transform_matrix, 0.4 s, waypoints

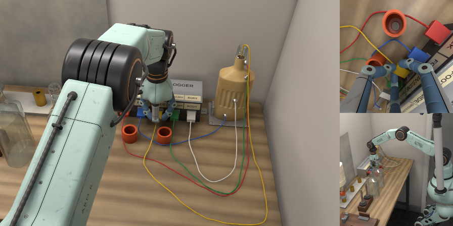R 620 59 47, -4 -3 -100, 96 26 -4, 14, tips 0 -9 142, 17 4 144, -17 4 144. Base. Camera -41 -185 776, 67 21 -71, 33 -94 3
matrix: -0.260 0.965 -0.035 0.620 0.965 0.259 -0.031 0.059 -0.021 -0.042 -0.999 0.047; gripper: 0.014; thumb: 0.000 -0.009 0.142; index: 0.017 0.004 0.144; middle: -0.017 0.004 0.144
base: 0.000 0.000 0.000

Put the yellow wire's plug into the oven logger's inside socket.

matrix: -0.260 0.965 -0.035 0.627 0.965 0.259 -0.032 0.061 -0.022 -0.042 -0.999 0.047; gripper: 0.000; thumb: 0.000 0.005 0.134; index: -0.012 -0.007 0.125; middle: 0.012 -0.006 0.126
